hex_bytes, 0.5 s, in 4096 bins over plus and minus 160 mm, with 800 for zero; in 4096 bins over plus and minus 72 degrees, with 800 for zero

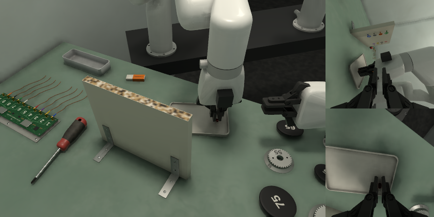R 112 495 475, 0 100 9, 100 0 1, 7. L 224 422 415, -100 0 2, 0 -98 18, 10. Camera 1339, -4 71 71, 100 6 0

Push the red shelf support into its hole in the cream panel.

91F8BA49578183B7F7FFF6DE8349F7800800800E33
